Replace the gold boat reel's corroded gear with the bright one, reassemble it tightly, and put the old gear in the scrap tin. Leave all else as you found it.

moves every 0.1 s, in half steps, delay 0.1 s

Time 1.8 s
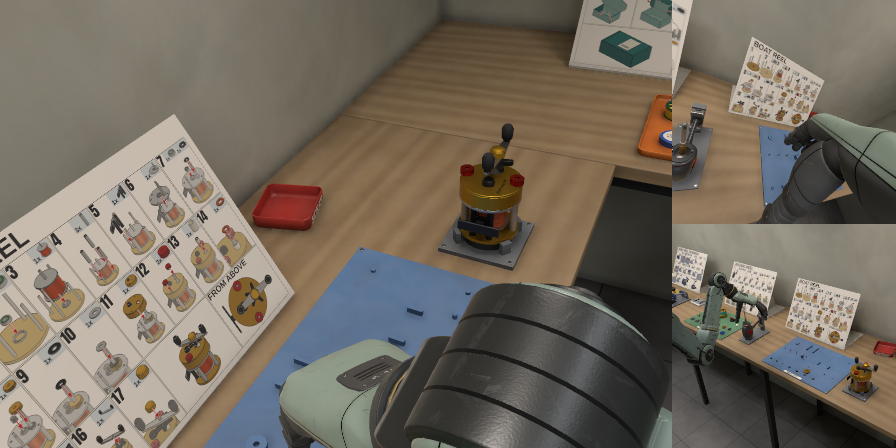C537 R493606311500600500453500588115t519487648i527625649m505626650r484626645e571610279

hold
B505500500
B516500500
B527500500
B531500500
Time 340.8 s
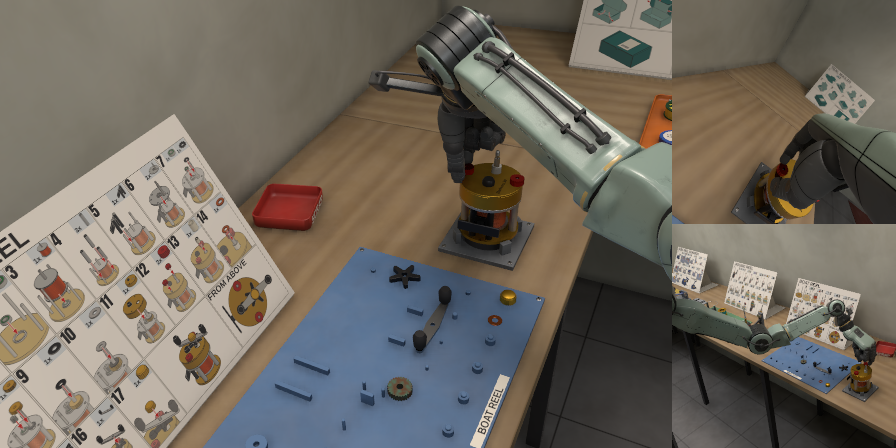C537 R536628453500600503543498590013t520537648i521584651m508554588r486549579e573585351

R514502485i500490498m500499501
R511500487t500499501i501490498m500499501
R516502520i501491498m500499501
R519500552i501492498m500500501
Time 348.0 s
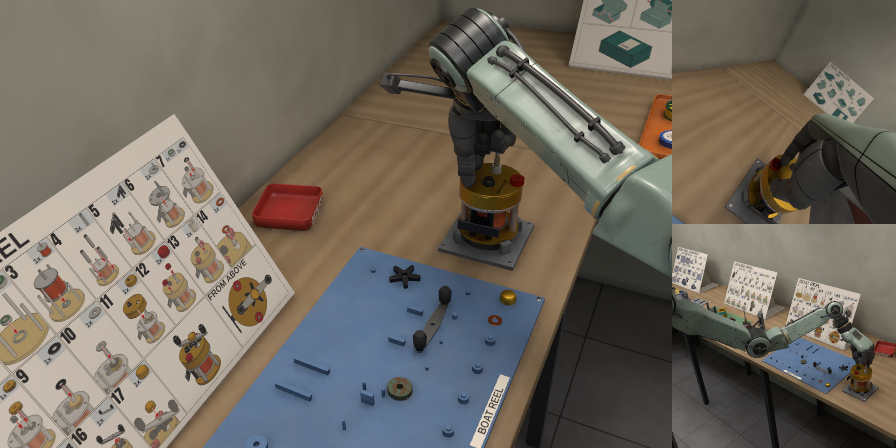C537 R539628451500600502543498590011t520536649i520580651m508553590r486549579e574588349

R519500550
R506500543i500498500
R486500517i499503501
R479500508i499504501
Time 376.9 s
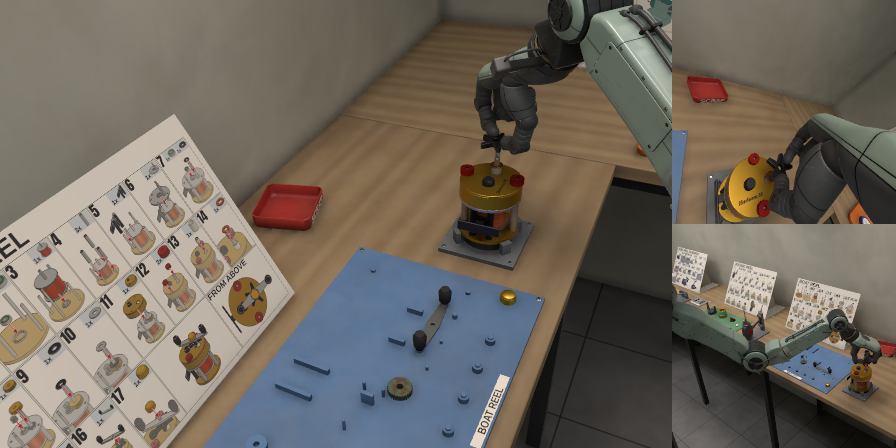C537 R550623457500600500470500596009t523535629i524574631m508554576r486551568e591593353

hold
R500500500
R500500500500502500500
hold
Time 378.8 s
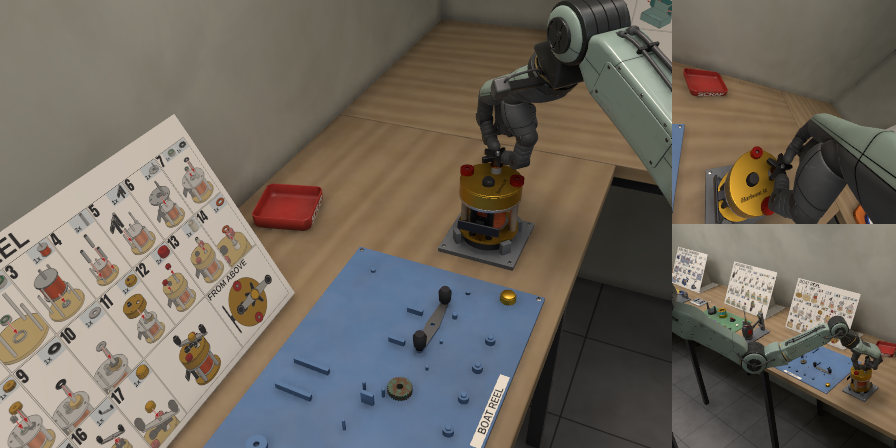C537 R550629457500600500471500596009t523535629i524574631m508554576r486551568e592594351

R500508500
Rt500502499
Rt500502499i501496498m500500501r500500501
Rt500501499i501497498m500500503r500499503
hold
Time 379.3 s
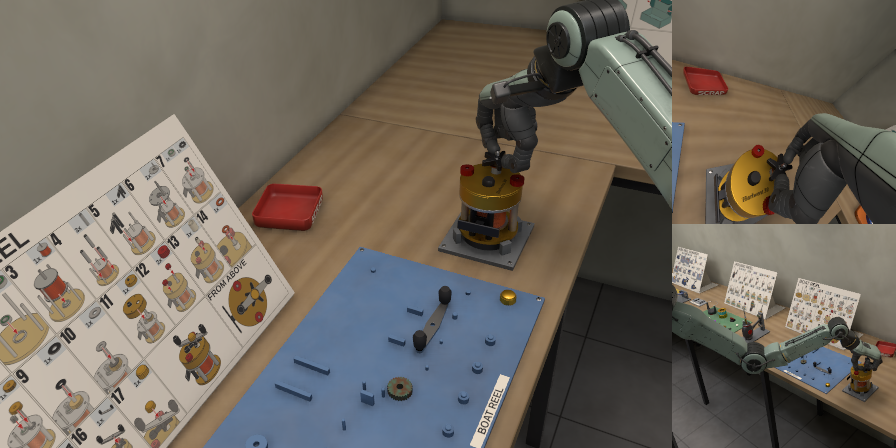C537 R550630457500600500471500596009t522535629i524574631m508554576r486551567e592594351

Rt499500500i500499500m500500499r500500499
Rt500499500i499500500
Ri500501500
Rt500499500
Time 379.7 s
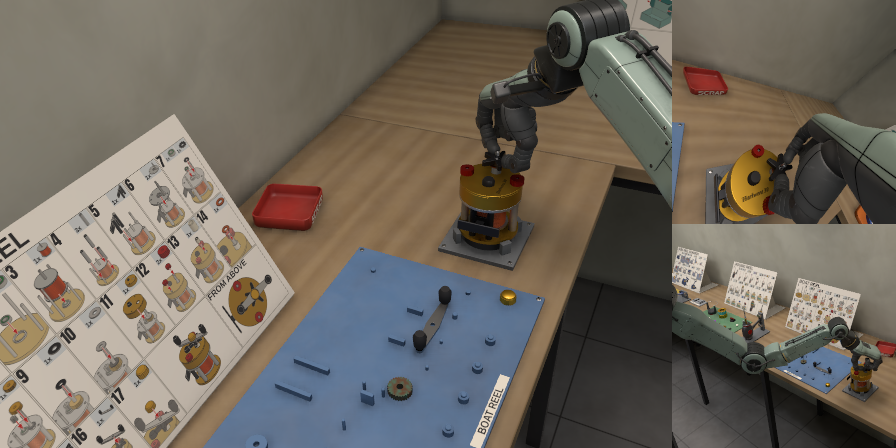C537 R550630457500600500471500596010t522535629i524574631m508554577r486551568e592594351

Rt500498500i500502500
Rt500496500i499504500
Ri499505500
Rt500499500
Rt500501500i500503500m500499506r500498505
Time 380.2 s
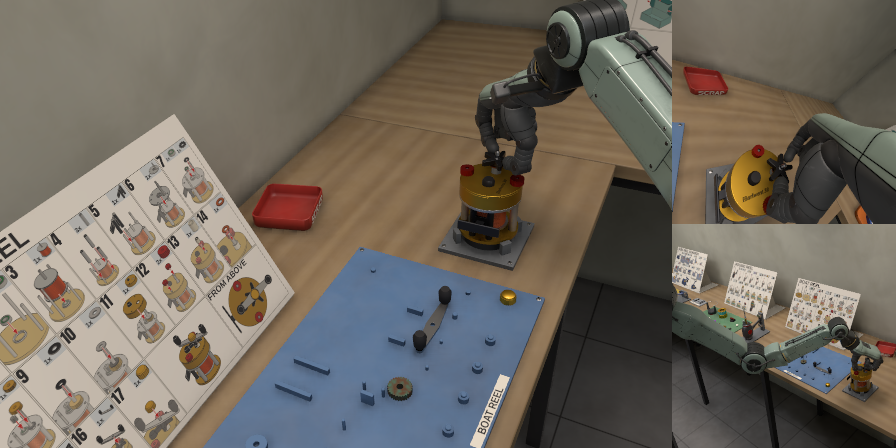C537 R550630457500600500471500596016t522531629i523579631m508553576r486551568e592594351

R500496498i500501500m500498509r500499506
R500476498t500501500m500498509r500499506
R500456500m500500507r500499507
R500454502m500501504r500499506
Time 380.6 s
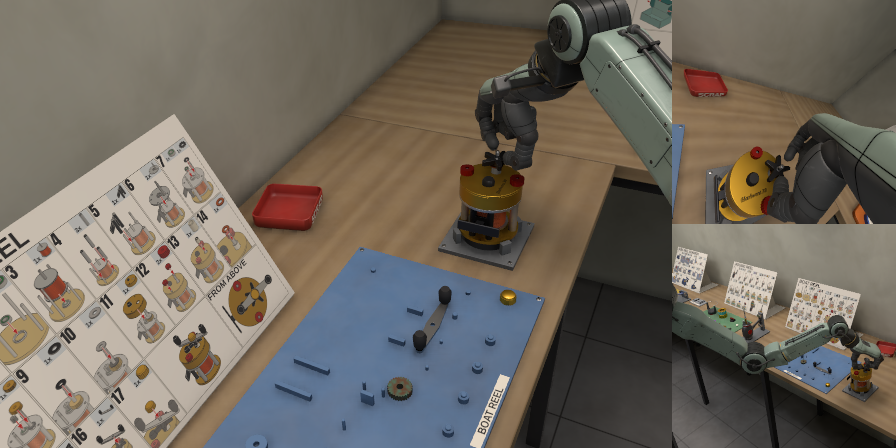C537 R550627457500600500471500596015t522532629i523581631m508551586r487549574e592594351

R500464500m500501503
R500478500r500500502
hold
hold
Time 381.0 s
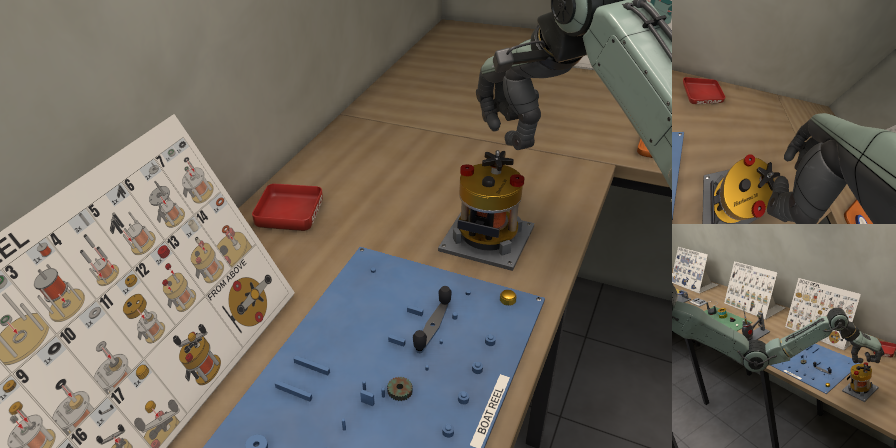C537 R550620457500600500471500596015t522532629i523581631m508552589r487549579e591592353

R510500483t500499500i500501500
R520498468t500495500i499505500
R520498466t500491501i499508499
R515498473t499490504i498510503
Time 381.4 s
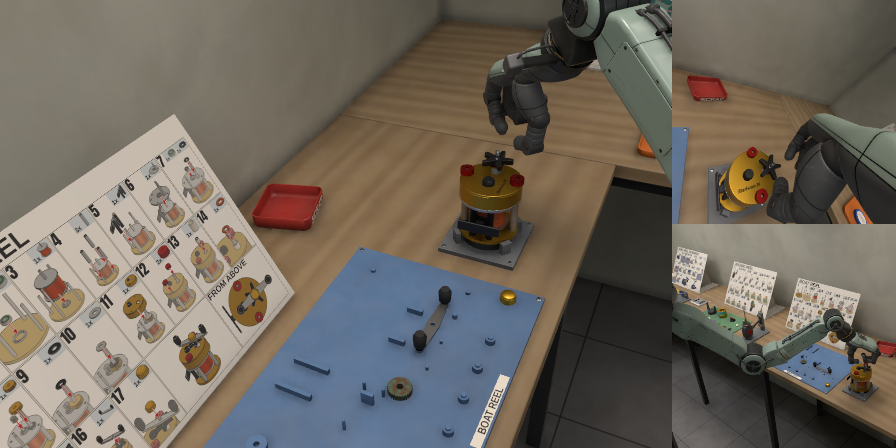C537 R552620453500600500471500596017t522531629i523582631m508552590r487549580e592595351

R507500487t497490509i498510509
Rt496490513i498507512
R500500500t498492514i499506514
Rt502493510i500502509
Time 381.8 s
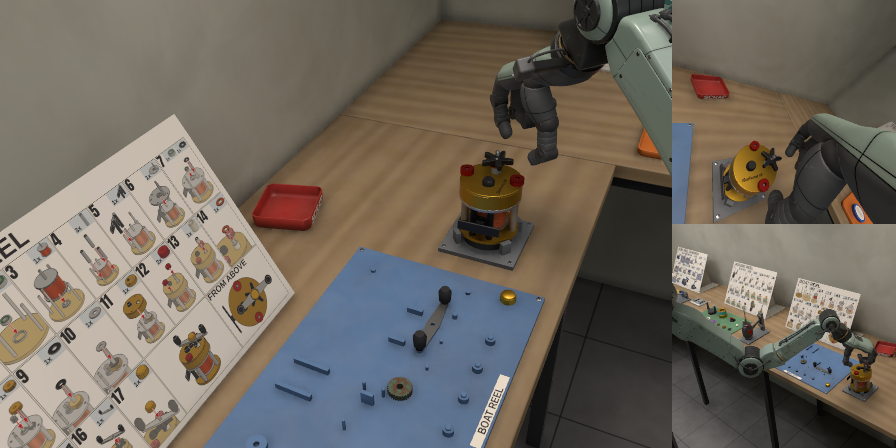C537 R554620450500600500471500596039t519516641i520596642m508552590r487549580e594598348

Rt502497505i500504505
Rt502499502
Rt500500501
hold
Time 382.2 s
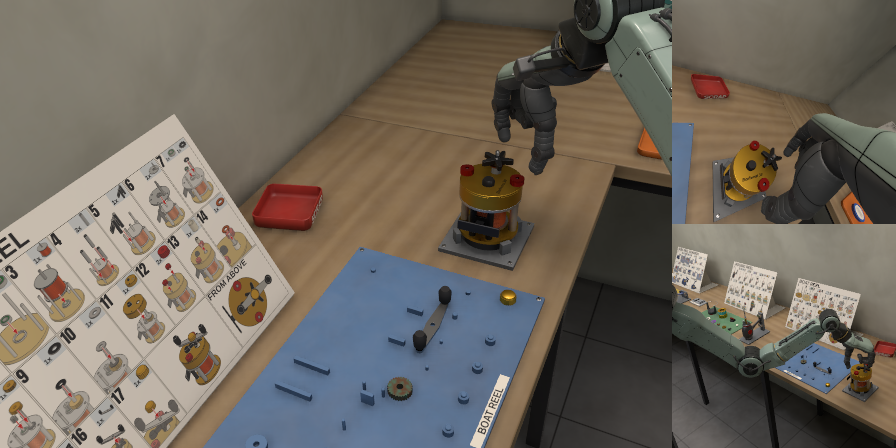C537 R554620450500600500471500596046t521511649i520601649m508552590r487549580e594598348

R498502500t498499500
R490514503
R481526506
R485528504
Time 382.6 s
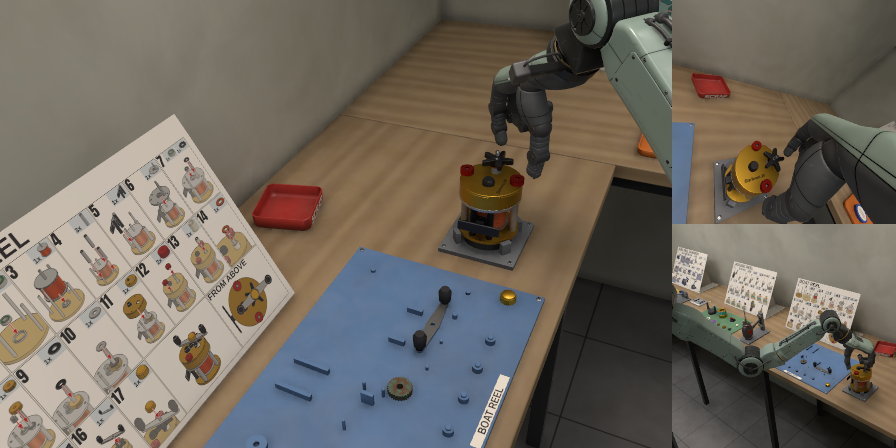C537 R553622450500600500471500596047t519510649i520601650m508552590r487549580e593598348

R494524499
R502514498
R508504497
R515500496
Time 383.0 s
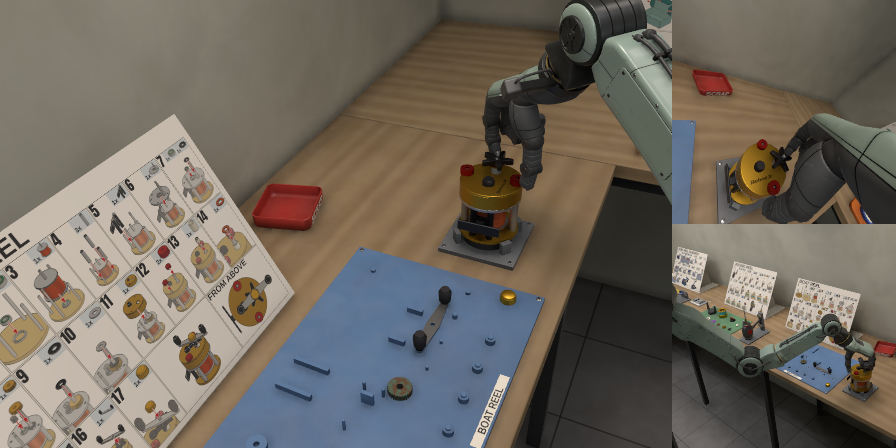C537 R552626450500600500471500596047t519510649i520602650m508552590r487549580e593598347

R519502492
R522500486i499499501
R520500478
R511500473
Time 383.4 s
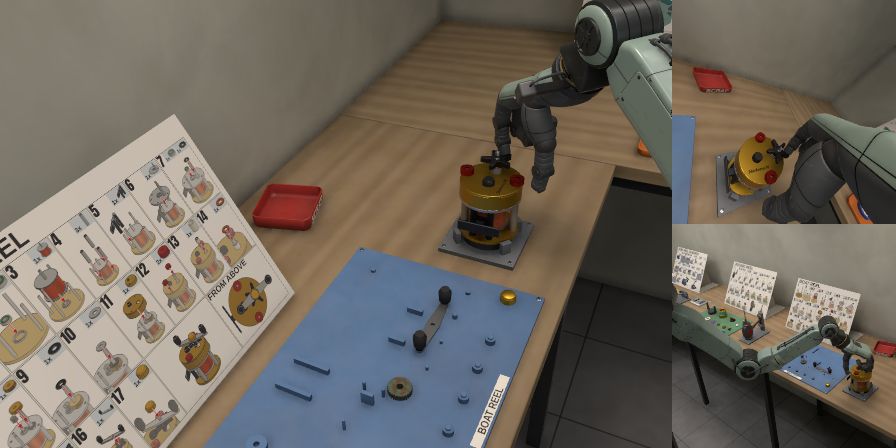C537 R556626448500600500471500596049t519510649i519605650m508552590r487549580e595600345

R501500470i500495500
R489500471
R482502476i500494500
R476500483i501495500
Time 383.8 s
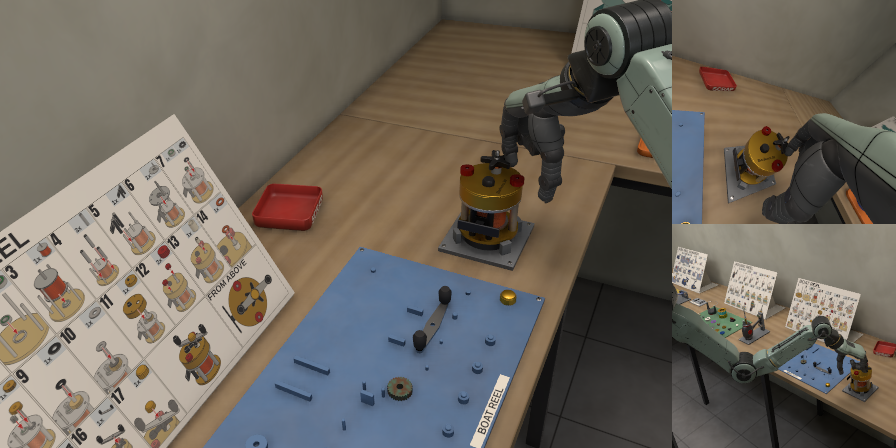C537 R556626442500600500472500596048t519510649i518603650m508552590r487549580e596604341

R471500489
R468500497i502498500
R469500505i502500500
R472500515i502502500
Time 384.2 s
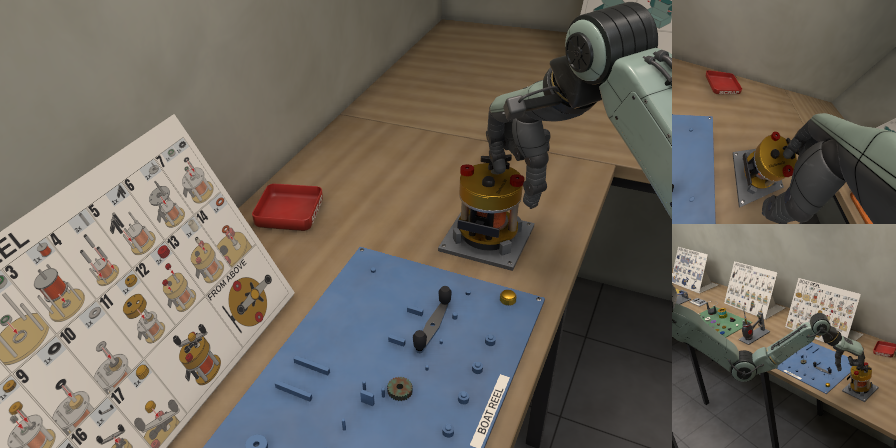C537 R550626440500600500472500596045t519510649i519597650m508552590r487549580e593604340

R480500522i501504500
R489500527i500505500
R499500530i500506500
R511500529
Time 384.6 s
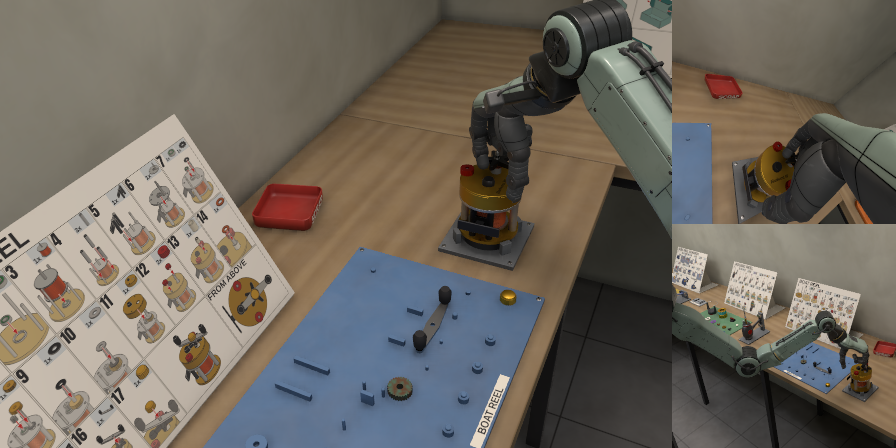C537 R546626445500600499471501596045t519510649i520598650m508552590r487549580e591600343

R519500526502500500500i499506500
R524500519
R527500511i498504500
R530500503
